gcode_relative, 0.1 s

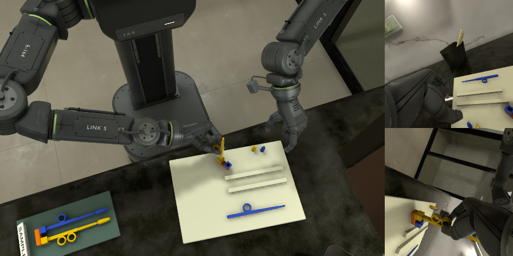R 506 64 96, 72 53 -45, -58 82 4, 0, tips 13 32 104, 13 47 105, 6 38 54, -8 36 48, -18 35 43. L 543 200 140, 16 -25 -96, -95 -30 -8, 36, tips 13 -6 104, 12 -72 105, 5 -36 62, -8 -34 56, -18 -33 50. Base. Camera 764 -100 898, -38 14 -91, 33 95 0

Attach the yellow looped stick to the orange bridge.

T1 G91 G1 X0.0 Y0.0 Z0.0 A0.1 B0.0 C0.3 S0.0
T1 M100 (middle) 0.0 0.3 -1.2
T1 M100 (little) -0.2 -0.1 -0.9
T2 G91 G1 X0.0 Y0.0 Z0.0 A0.0 B0.0 C0.0 S35.8
